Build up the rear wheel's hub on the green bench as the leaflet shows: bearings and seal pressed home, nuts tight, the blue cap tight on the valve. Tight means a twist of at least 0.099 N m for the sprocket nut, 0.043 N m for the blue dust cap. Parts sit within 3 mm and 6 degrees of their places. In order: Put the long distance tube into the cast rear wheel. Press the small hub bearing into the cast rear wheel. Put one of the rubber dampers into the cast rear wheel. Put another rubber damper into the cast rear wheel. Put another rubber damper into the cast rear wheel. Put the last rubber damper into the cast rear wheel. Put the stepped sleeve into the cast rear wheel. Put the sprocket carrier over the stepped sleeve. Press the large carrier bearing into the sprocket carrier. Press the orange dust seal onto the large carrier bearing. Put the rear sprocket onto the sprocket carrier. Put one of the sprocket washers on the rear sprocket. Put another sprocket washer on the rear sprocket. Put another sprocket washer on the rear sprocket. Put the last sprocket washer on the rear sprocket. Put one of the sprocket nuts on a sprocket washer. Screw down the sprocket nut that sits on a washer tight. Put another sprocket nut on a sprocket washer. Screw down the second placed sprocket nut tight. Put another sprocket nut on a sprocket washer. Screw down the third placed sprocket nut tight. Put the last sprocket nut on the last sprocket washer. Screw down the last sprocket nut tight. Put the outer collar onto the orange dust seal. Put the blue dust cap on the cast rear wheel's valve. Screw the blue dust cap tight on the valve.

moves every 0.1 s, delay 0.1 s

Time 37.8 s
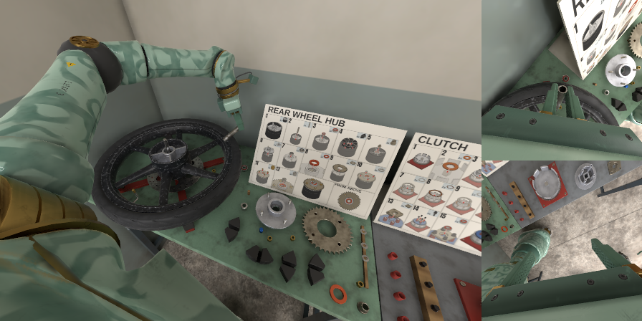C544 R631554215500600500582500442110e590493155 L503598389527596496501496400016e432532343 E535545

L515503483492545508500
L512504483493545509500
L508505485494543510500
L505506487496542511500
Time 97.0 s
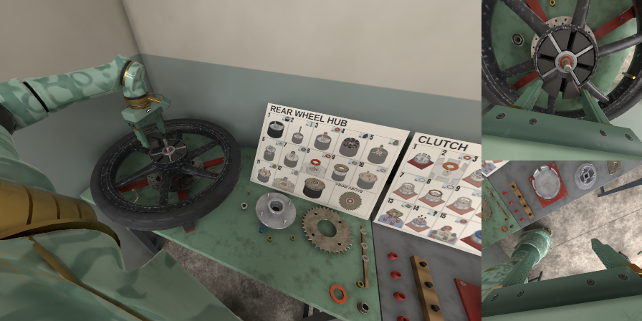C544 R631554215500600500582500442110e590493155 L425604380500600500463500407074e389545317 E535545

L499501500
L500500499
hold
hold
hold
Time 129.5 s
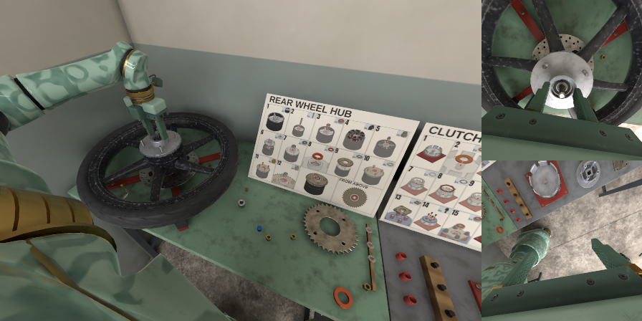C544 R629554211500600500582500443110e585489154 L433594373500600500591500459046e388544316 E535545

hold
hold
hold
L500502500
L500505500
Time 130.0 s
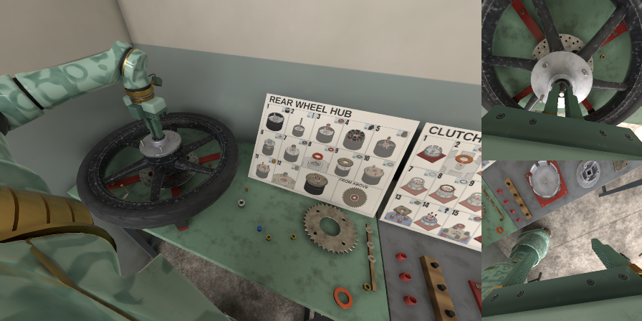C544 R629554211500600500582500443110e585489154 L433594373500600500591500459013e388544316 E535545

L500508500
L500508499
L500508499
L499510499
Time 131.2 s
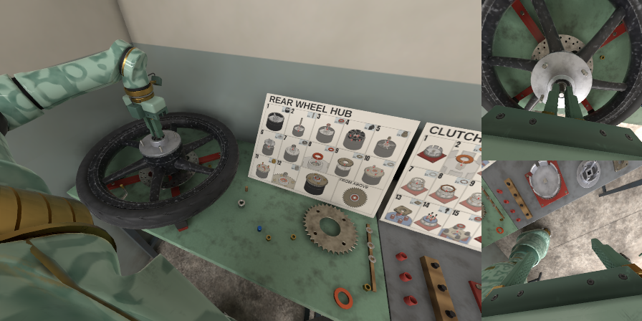C544 R629554211500600500582500443110e585489154 L433591373501600501591500459014e388544315 E535545

L525478481500500501526
L537493473
L545505465
L548512462499500499500
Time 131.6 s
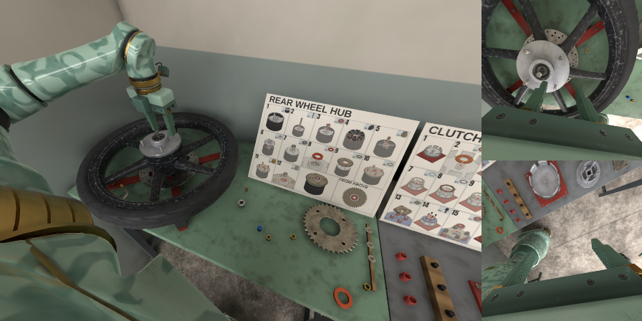C544 R629554211500600500582500443110e585489154 L445585363500600502591501459054e389542317 E535545

Re500500500 L549515461e514489514
L549517461
L548516461
L548517461
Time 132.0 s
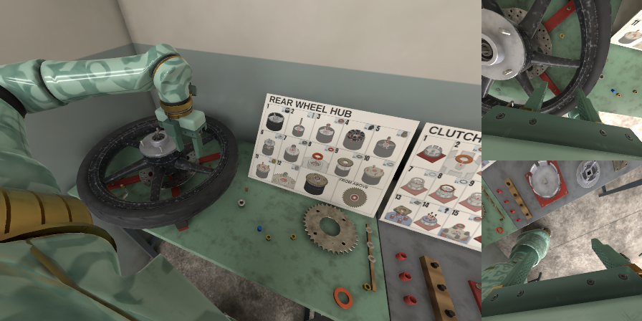C544 R629554211500600500582500443110e585489154 L467591346500600501591501459054e396538324 E535545

L548517461
L549517461
L549518461499500499500e554495527
L549518461e562497523
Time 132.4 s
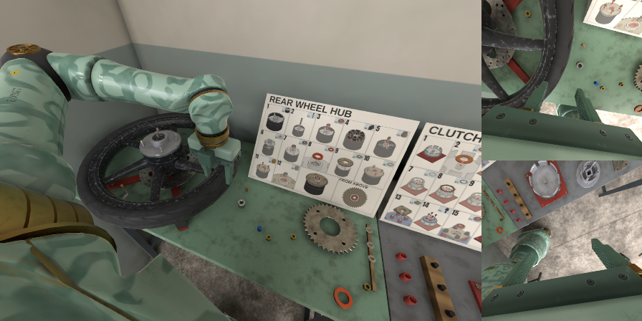C544 R629554211500600500582500443110e585489154 L488599329500600501591501459054e413534335 E535545

L548517462
L548517461
L548519461
L549518462
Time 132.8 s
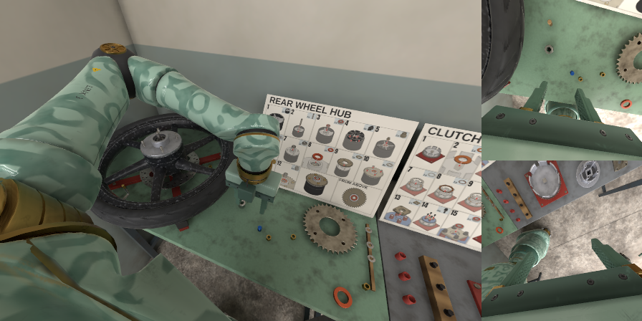C544 R629555212500600500582500443110e586490155 L509607313499600501591501459054e442535344 E535545

L549517461
L548517461
L548517462e562515481
L549518462
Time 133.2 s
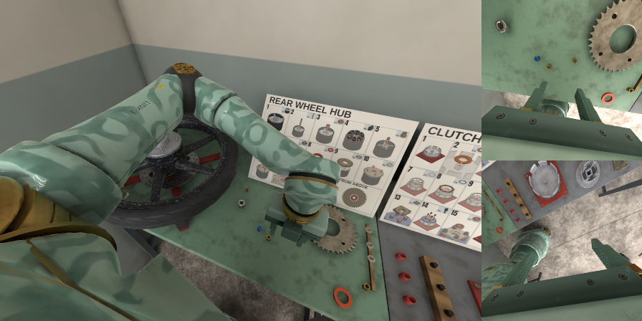C544 R629555212500600500582500443110e585490155 L529615296500600501591501459054e472543341 E535545

L548518462
L546516463
L542515467
L535515473
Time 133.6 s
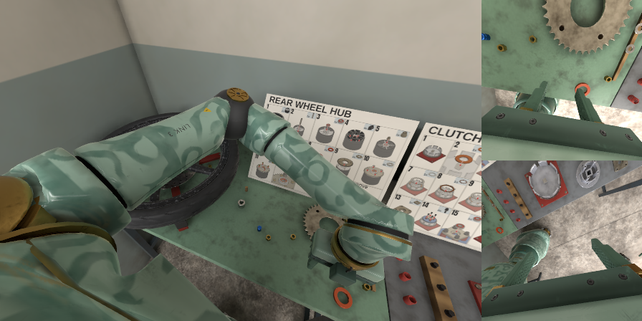C544 R629554211500600500582500443110e585489155 L550622280499600500591501459054e496549329 E535545

L526514480
L516512488
L508510494
L503505498
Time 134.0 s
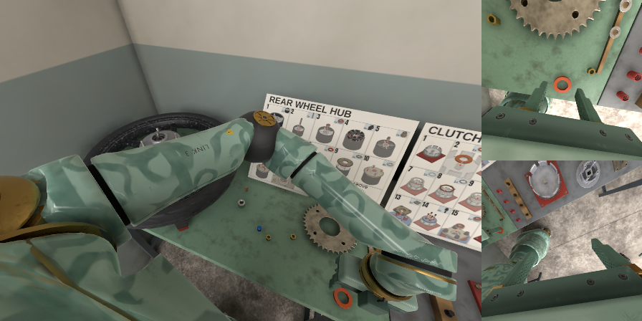C544 R629554211500600500582500443110e585489155 L559628272500600500591500459054e506554319 E535545

hold
L500500500500500500500
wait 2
L498506498
L497512497
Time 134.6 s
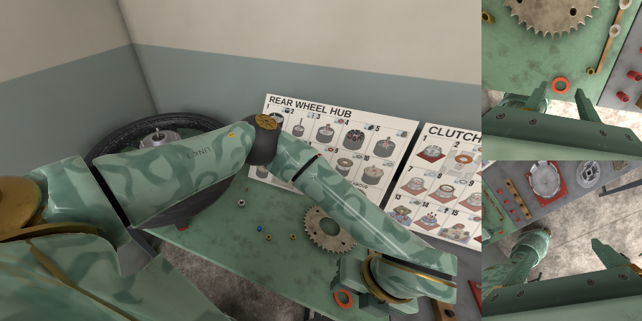C544 R629554211500600500582500443110e585489155 L560629272500600500591500459054e507555318 E535545

L498513498
L499511499500500500493
L499507499
hold
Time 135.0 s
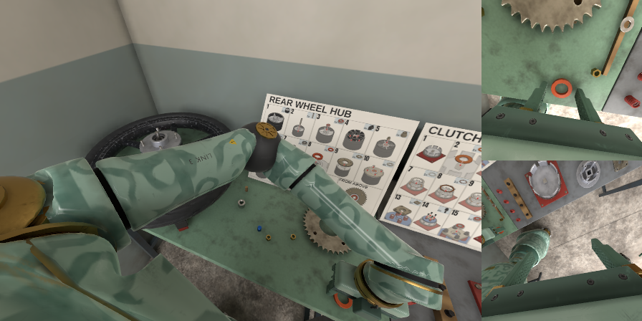C544 R629554211500600500582500443110e585489155 L559635271500600500591500459047e507559317 E535545

hold
L500499500500500500484
hold
hold
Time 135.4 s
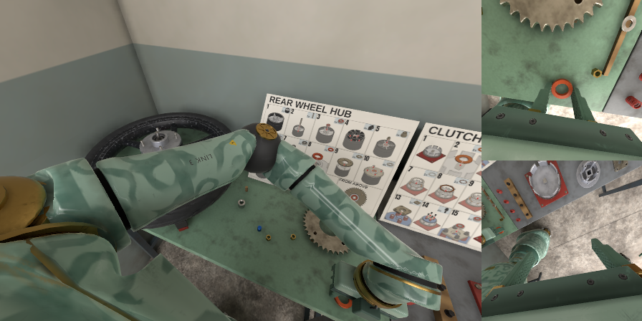C544 R629554211500600500582500443110e585489155 L559635271500600500591500459039e507559317 E535545

hold
L499499500
L499494500500500500490
L498487501
L492482506
L484480513
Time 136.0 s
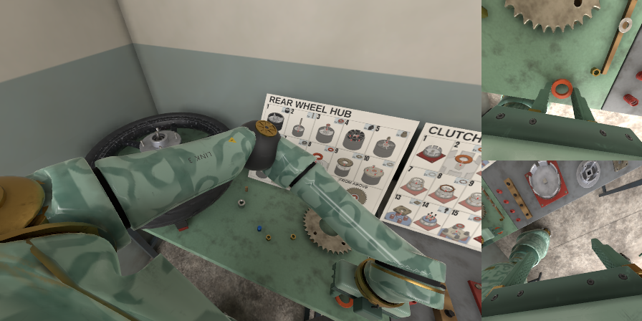C544 R629554211500600500582500443110e585489155 L559632271500600500591500459038e507557317 E535545

L472481522
L462483530
L457483534
L455482536
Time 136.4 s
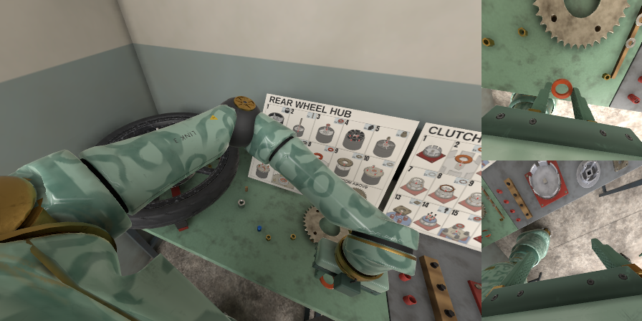C544 R629554211500600500582500443110e585490155 L547624280501600500591500459038e496551328 E535545

L454482536
L454483535
L454483536
L454482536
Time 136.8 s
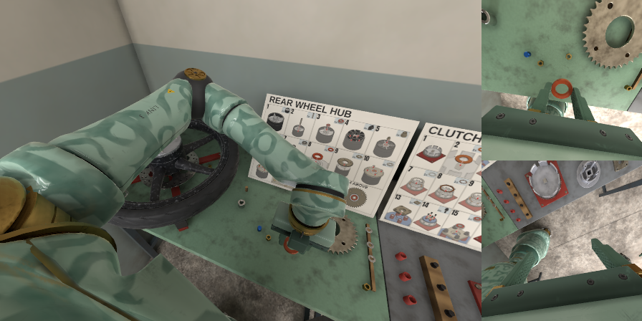C544 R629554211500600500582500443110e585490154 L528616296501600500591499459038e473544341 E535545

L454482536
L454483536
L455483537
L454482537
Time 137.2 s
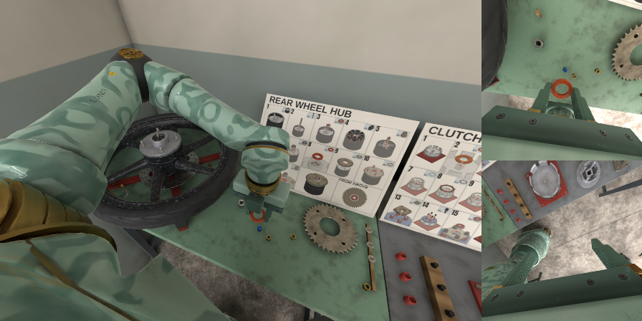C544 R629554211500600500582500443110e585490154 L508608312501600500591500459038e445537344 E535545

L454482536
L454482536
L454483537500500501500
L453483537
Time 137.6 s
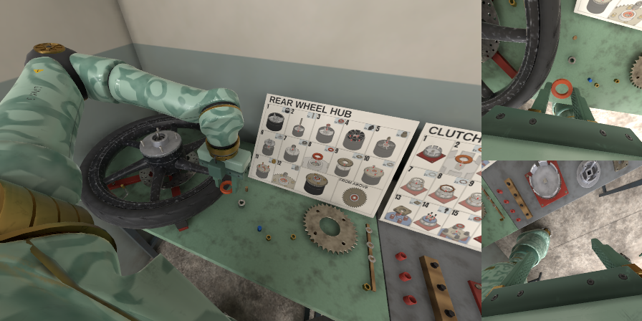C544 R629554211500600500582500443110e585490154 L488600328501600500591500459038e417534337 E535545

L454483537
L454482537
L454483537
L454483537
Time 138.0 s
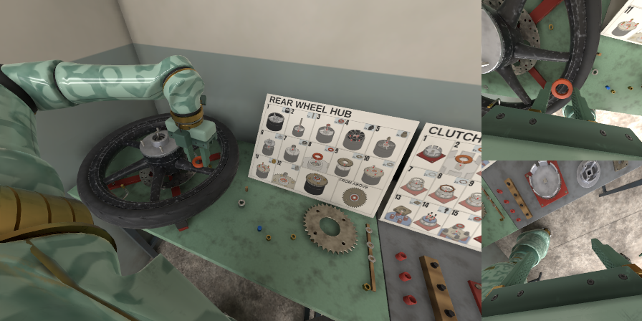C544 R629554211500600500582500443110e585490154 L468593344501600500591499459038e398538325 E535545

L453483537
L454484536
L456487534
L460491532
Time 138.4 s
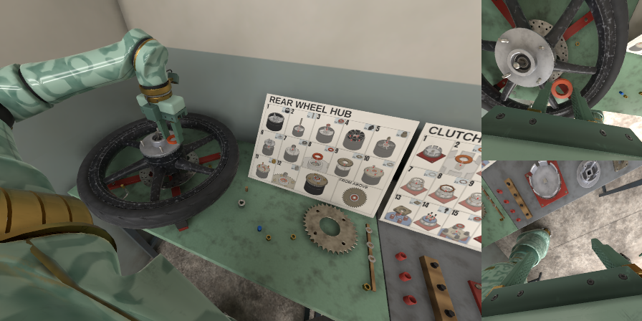C544 R629554211500600500582500443110e585490154 L449585360501600500591499459038e390542318 E535545

L467500526
L475506520
L485509512
L493508505
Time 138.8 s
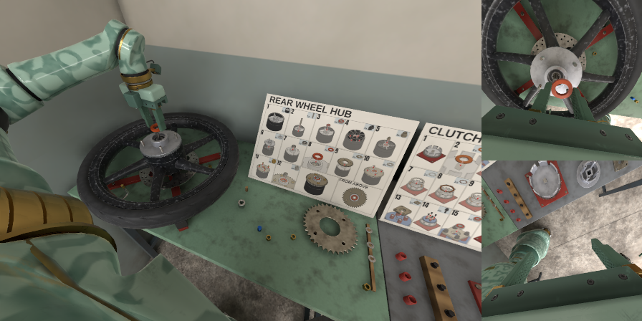C544 R629554211500600500582500443110e585490154 L435585371501600500591499459038e389543317 E535545

L497505502
hold
hold
hold
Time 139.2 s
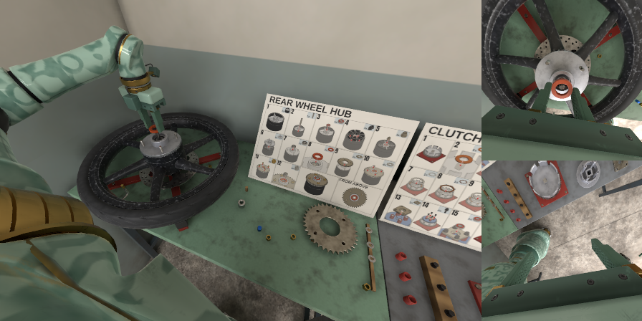C544 R629554211500600500582500443110e585489154 L433587373500600500591500459038e389543316 E535545

hold
L500503499502500499500
L500507500503500498500
L500510500505500498500
L500512500506500498500
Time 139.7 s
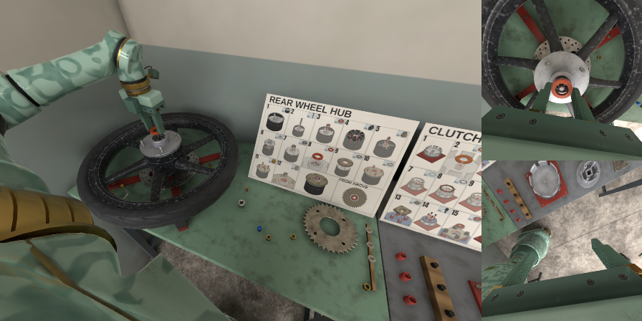C544 R629554211500600500582500443110e585489155 L433589373502600503591500459038e388544315 E535545

L500510500505500498500
L500507500503500498500
L500505500
L499503500
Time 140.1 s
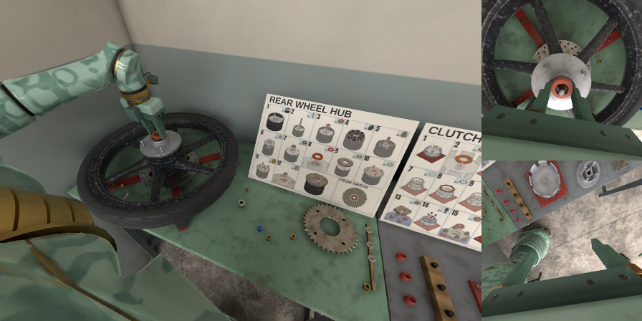C544 R629554211500600500582500443110e585489155 L433593373504599509591500459038e385546312 E535545

L499501499
hold
L499500498
L499500498
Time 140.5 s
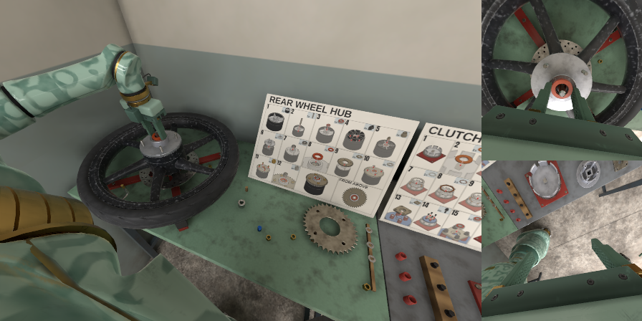C544 R629554211500600500582500443110e585489155 L433594373504599509591500459038e385547312 E535545

L500500499498500501500
L500501500495500502500
L500501500494500503500
L501500501494500503500
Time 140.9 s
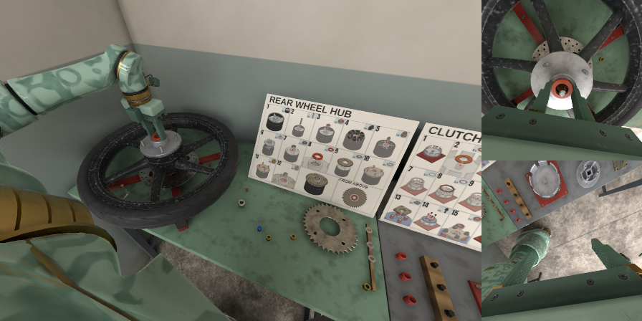C544 R629554211500600500582500443110e585490155 L433595373502600505591500459038e386546313 E535545

hold
hold
L500500500500500500500
hold
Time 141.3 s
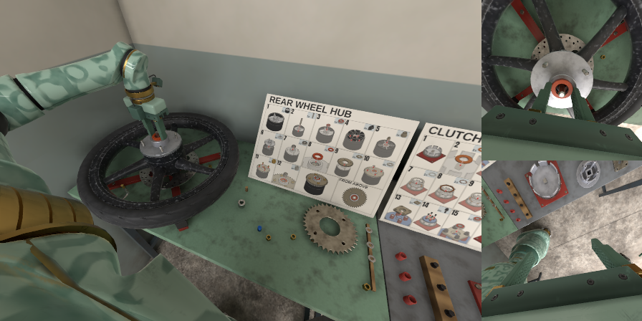C544 R629554211500600500582500443110e585490155 L433594373500600500591500459038e388544316 E535545

L500500500500500500510
L500500500500500500507
hold
hold
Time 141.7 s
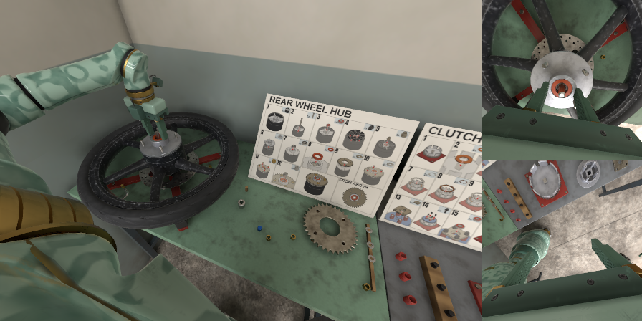C544 R629554211500600500582500443110e585489154 L433594373500600500591500459048e388544316 E535545

hold
L500498500
L499498500500500500467
L499498500
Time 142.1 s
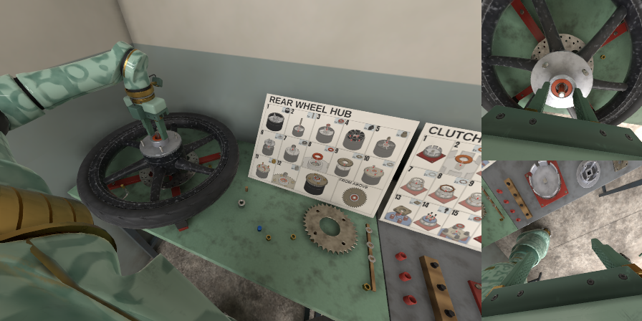C544 R629554211500600500582500443110e585489154 L433594373500600500591500459031e388544316 E535545

hold
hold
L500500500
L500503499
L500507499
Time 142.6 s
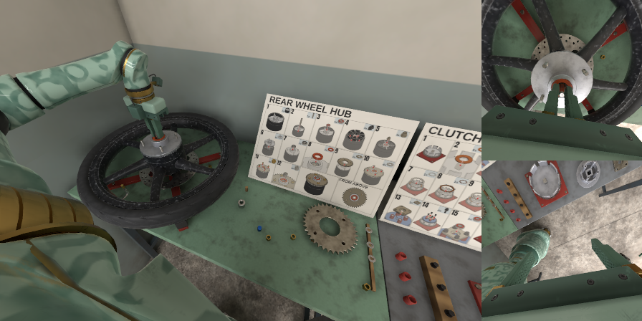C544 R629554211500600500582500443110e585490155 L433594373500600500591500459013e388544316 E535545

L500510500
L499511500
L499512500
hold
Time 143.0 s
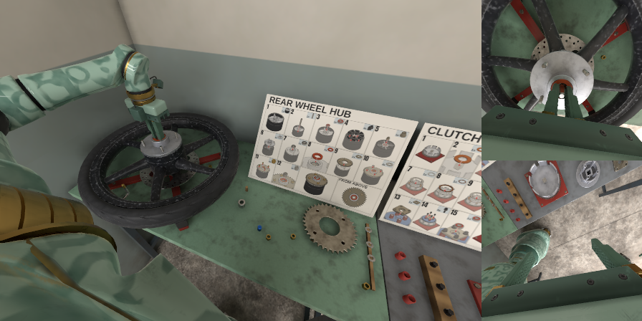C544 R629555212500600500582500443110e585490155 L433595374500600501591500459012e388544317 E535545

hold
L499505500500500500500
L500497500
L501483500
L504470498500500500540
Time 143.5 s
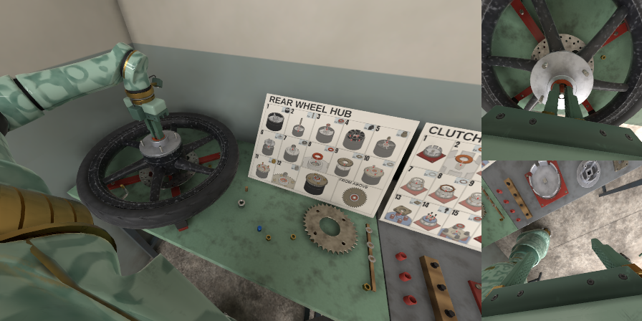C544 R629554211500600500582500443110e585489154 L433594373500600500591500459012e388544315 E535545

L516472492500500500540
L530481487500500500540
L543494482500500500518
L551504478
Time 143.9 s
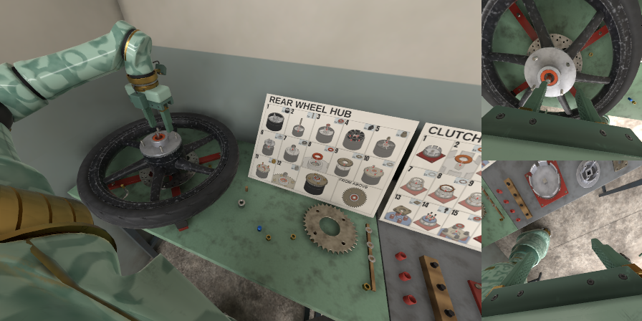C544 R629554211500600500582500443110e585489155 L442584369500600501591500459064e390542318 E535545

L554510476500499500500
L555514475e523489521
L555516475e528490523
L555516475e534492524
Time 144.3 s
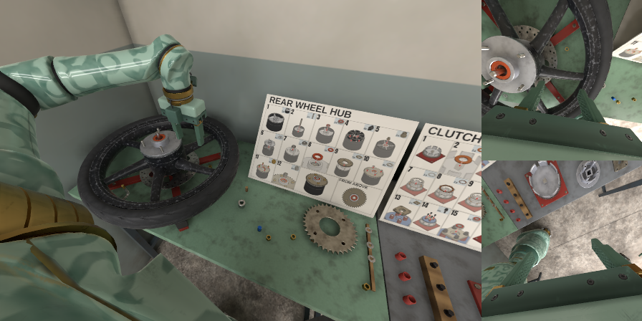C544 R629555212500600500582500443110e585490155 L466590358499600501592501460064e399539326 E535545

L554516475e538496524
L554515475e542498523
L554516475499499499500e547501522
L555516475e549501519
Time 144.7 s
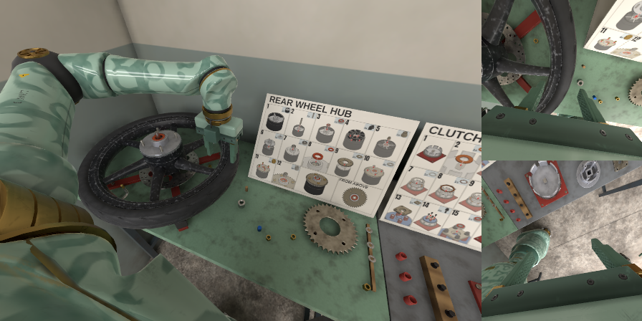C544 R629554211500600500582500443110e585489154 L489596347499600501592501460064e415536337 E535545

L555516476
L554516476
L554516476
L555516476
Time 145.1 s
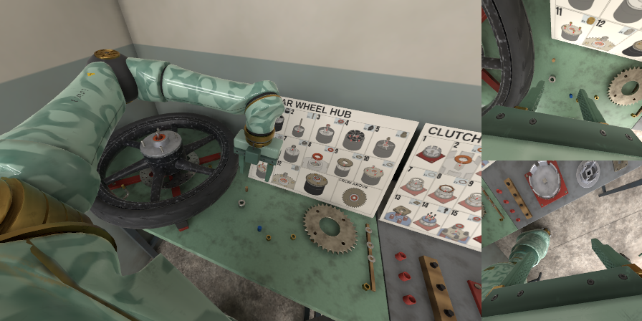C544 R629555212500600500582500443110e585490155 L513604336499600500592501461064e439538344 E535545

L555516476500499499500
L554516476
L554516476
L555516476
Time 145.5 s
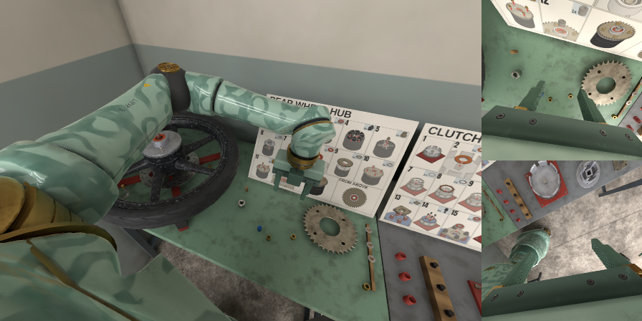C544 R629555212500600500582500443110e585490155 L537611326499600500592501462064e465543343 E535545

L555516476
L554516476501499498500
L551515478
L546514480
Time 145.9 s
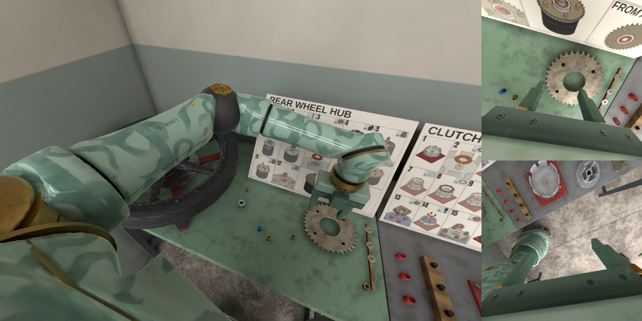C544 R629555212500600500582500443110e585490155 L560618315499600500593501462064e489549334 E535545

L537513484
L528513488
L517511494
L509509498
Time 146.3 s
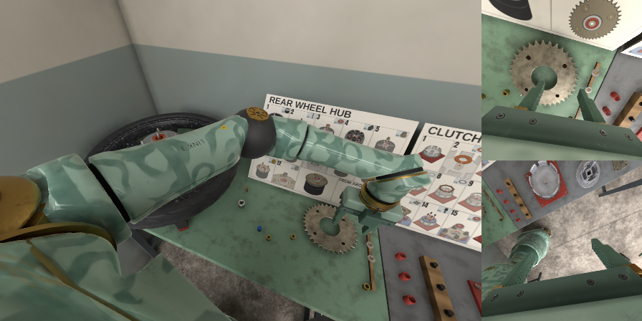C544 R629555212500600500582500443110e585490155 L575624308499600499593500463064e504554321 E535545

L503505500
hold
hold
hold
hold
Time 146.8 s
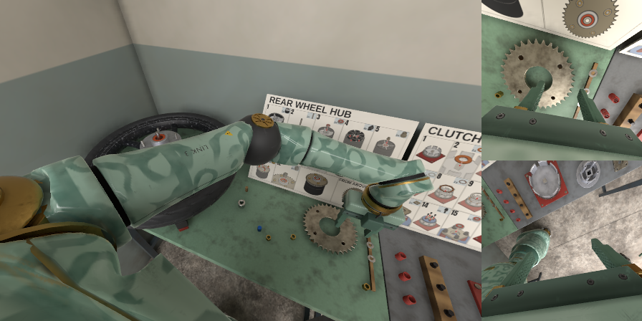C544 R629555212500600500582500443110e585490155 L576626308500600500593500463064e506556318 E535545

L499499499500504500500
L497499498500509500500
L494498497500516500500
L491498496500524500500
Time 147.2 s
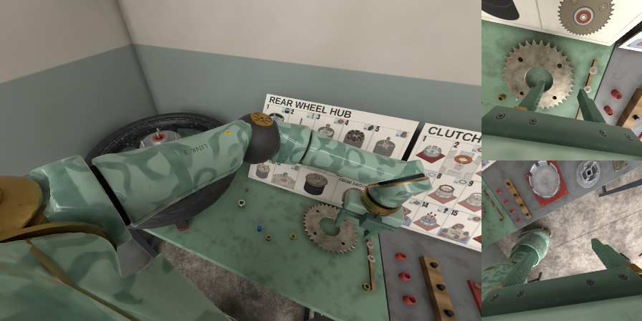C544 R629555212500600500582500443110e585490155 L576626307500600500589500454064e506555319 E535545

L487497495500531500500
L484497493500536500500
L482497492500538500500
L482497491500538501500
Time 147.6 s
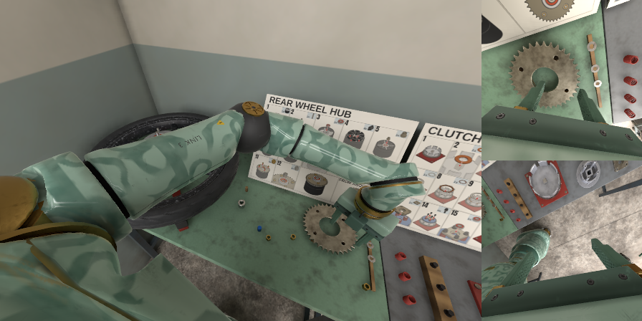C544 R629555212500600500582500443110e585490155 L570625305501600500555500417064e502553323 E535545

L484498492500538501500
L486499493499538500500
L488500494499535500500
L491500496500531501500
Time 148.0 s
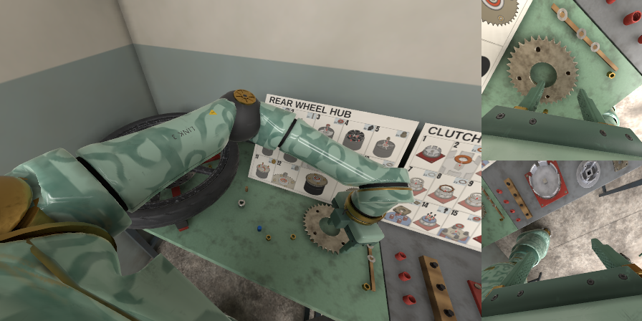C544 R629555212500600500582500443110e585490155 L563624302501600500500500400064e498549327 E535545

L495501497500525500500
L497502498500519500500
L497502499500512500500
L497503499500505500500
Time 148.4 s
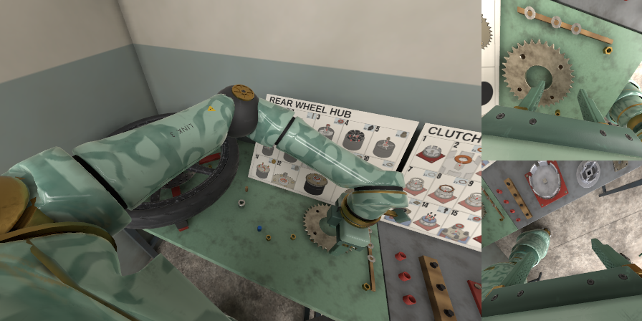C544 R629555212500600500582500443110e585490155 L561625301500600500466500406064e497547328 E535545

L498502499500501500500
hold
L500500500
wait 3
L500503500
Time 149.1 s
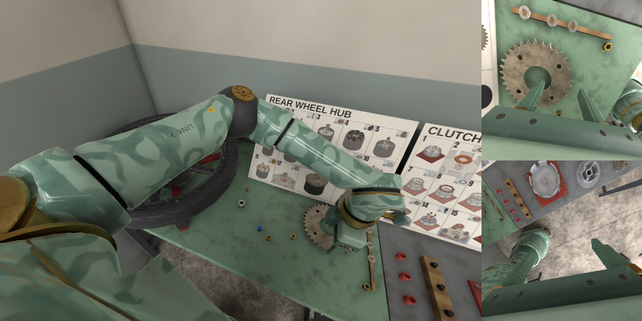C544 R629555212500600500582500443110e585490155 L560626300500600500463500407064e497547328 E535545

L500507501
L499512501
L499514501
L500511501
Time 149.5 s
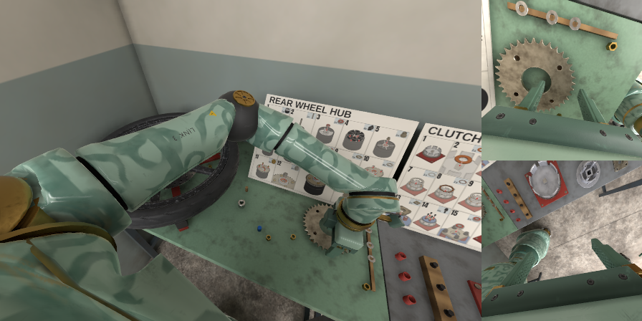C544 R629555212500600500582500443110e585490155 L560630301500600500463500407064e498549328 E535545

L500507500500500500490
hold
L499501500
hold
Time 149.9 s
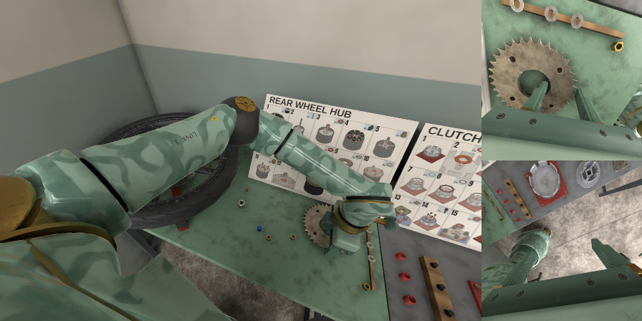C544 R629555212500600500582500443110e585490155 L560633301500600500463500407054e498552327 E535545

L499500500500500500473
L500499500
L500499500
hold
L500498500
L500493500
